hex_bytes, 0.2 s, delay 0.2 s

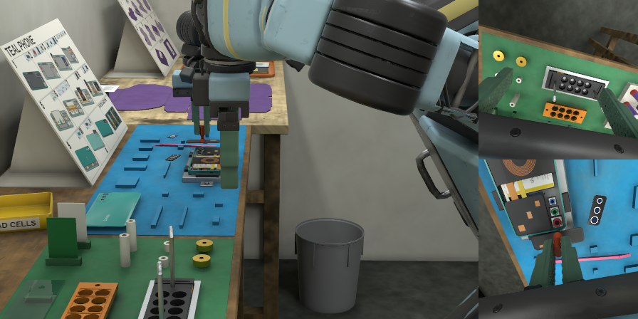R -79 417 1578, 2 100 3, -100 2 1, 9. L -13 295 943, -1 100 1, 0 1 -100, 110. Base. Camera 477, 0 29 96, 100 0 0

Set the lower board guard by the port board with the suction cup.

A3F7BF7F37FD7F581EFF1800800800800800800000800800800
